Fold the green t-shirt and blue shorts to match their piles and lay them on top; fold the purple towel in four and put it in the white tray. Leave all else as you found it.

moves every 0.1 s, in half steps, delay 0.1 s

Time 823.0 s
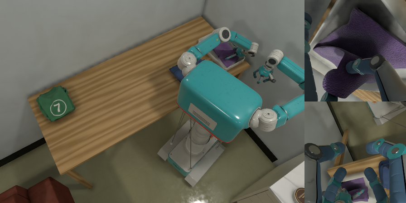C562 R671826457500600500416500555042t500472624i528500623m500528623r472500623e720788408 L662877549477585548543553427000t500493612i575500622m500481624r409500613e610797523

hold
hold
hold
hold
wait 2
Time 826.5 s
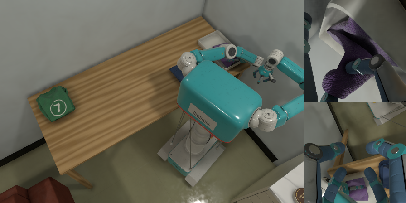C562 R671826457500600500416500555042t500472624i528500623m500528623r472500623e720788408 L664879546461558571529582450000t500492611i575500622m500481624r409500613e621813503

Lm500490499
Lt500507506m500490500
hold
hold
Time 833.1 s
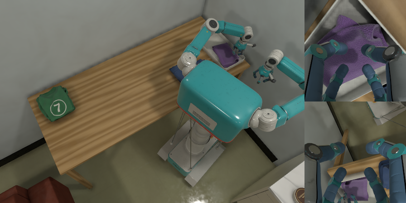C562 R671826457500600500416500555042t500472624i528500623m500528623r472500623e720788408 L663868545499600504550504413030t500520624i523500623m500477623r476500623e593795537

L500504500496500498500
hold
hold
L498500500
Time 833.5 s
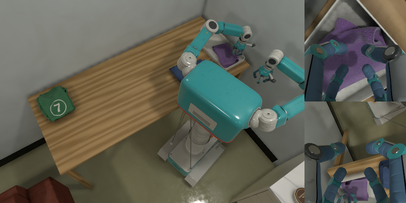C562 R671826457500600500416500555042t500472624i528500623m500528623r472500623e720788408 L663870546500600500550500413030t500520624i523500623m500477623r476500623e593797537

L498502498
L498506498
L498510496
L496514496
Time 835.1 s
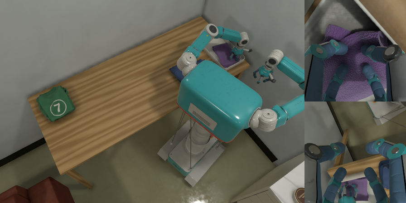C562 R671826457500600500416500555042t500472624i528500623m500528623r472500623e720788408 L662884545500600500550500413030t500520624i523500623m500477623r476500623e594805536

L498504500
hold
hold
L500494498
L500488498
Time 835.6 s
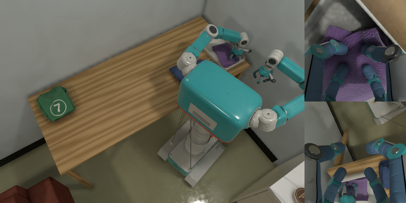C562 R671826457500600500416500555042t500472624i528500623m500528623r472500623e720788408 L662886545500600500550500413030t500520624i523500623m500477623r476500623e595806536

L498478498
L498472500
L500464500
L500458498
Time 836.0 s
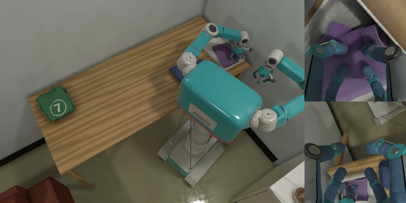C562 R671826457500600500416500555042t500472624i528500623m500528623r472500623e720788408 L662881546500600500550500413030t500520624i523500623m500477623r476500623e594804536

L500456498
L498454498
L496454498502500498500
L494454499
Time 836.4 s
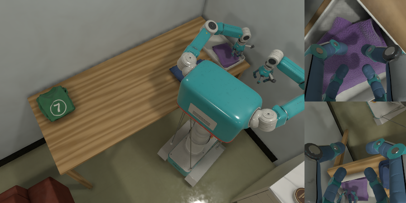C562 R671826457500600500416500555042t500472624i528500623m500528623r472500623e720788408 L662872545500600500550500413030t500520624i523500623m500477623r476500623e593799537

L492454499
L490454499500500498500e485466507
L488454499
L484456497502500498500
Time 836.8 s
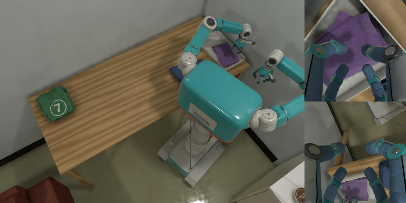C562 R671825457500600500416500555042t500472624i528500623m500528623r472500623e720788408 L660863546502600501550500413030t500520624i523500623m500477623r476500623e589792539

L482456496
L480456498502500498500
L480458498
L480460498
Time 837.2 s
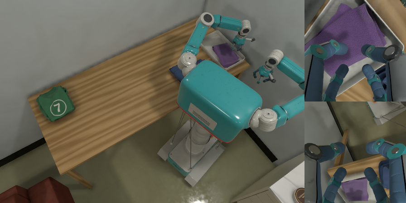C562 R671826457500600500416500555042t500472624i528500623m500528623r472500623e720788408 L657854545503600502550500413030t500520624i523500623m500477623r476500623e584786541

L482466498500500498500
L484472497
L488480497
L492484499
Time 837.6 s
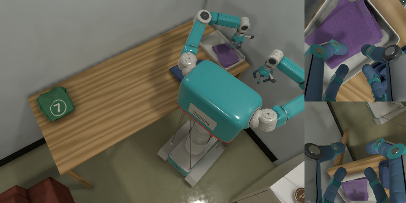C562 R671826457500600500416500555042t500472624i528500623m500528623r472500623e720788408 L653848545504600502550500413030t500520624i523500623m500477623r476500623e579782542

L496490498
hold
hold
Rt500496500i503500500m500503500r497500500 L498494496502500500500t500506499i530500504m500497500r470500504
Rt500488500i512500500m500512500r488500500 L497492494t500514499i567500491m500489500r434500490
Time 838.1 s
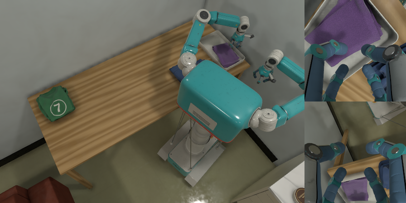C562 R671826457500600500416500555042t500472624i528500623m500528623r472500623e720788408 L652847545504600502550500413030t500520624i523500623m500477623r476500623e578781542

Rt500480500i520500500m500519500r480500500 L495490492t500521500m500481501
Rt500476500i525500500m500525500r475500500 L495488490t500525500i539500485m500475500
Rt500474500i527500500m500527500r473500500 L495486488t500526500i516500489m500473500r484500491
Rt500476499i527500499m500527499r473500499 L493484485500500502500t500527500m500472500r491500494
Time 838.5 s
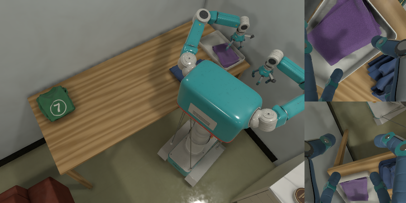C562 R671826457500600500416500555079t500453624i545500624m500545624r455500624e720788408 L652845544504600503550500413068t500541623i586500617m500460624r415500617e578780542

Rt500485500i519500499m500519499r481500499 L492482483t500520500i506500495m500475499r493500495
Rt500491499 L492478481502500502500t500511500m500484499r494500495
L492476477t500507499i505500496
L490476475
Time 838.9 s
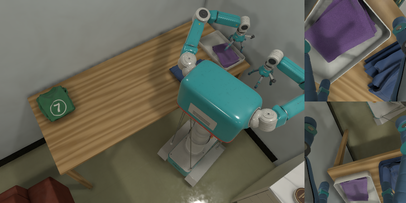C562 R671826457500600500416500555126t500429624i572500623m500572623r428500623e720788408 L650842540503600504550502413126t500569624i588500615m500429623r406500610e577777542

L489476473500500502500
L489476473
L491478473502500502500i503500497
L489478473i503500497
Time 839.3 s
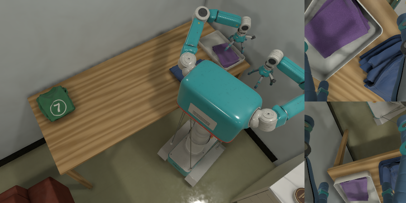C562 R671826457500600500416500555126t500428623i573500623m500573623r427500623e720788408 L649837535502600504550503413126t500573623i591500613m500427623r404500608e576774542

L489478473502500502500
L489478473i504500497
L491480471500500502500
L491480471500500502500i503500498
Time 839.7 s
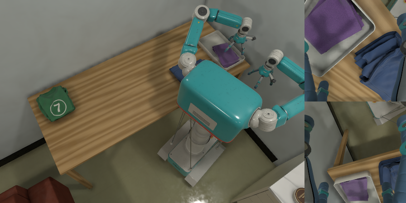C562 R671826457500600500416500555126t500428623i573500623m500573623r427500623e720788408 L646833529501600506550505413126t500573623i591500613m500427623r403500608e575771541

L491482471i503500497
L489482469500500502500i503500497
L489482471e503480490
L491482471502500502500e505480489
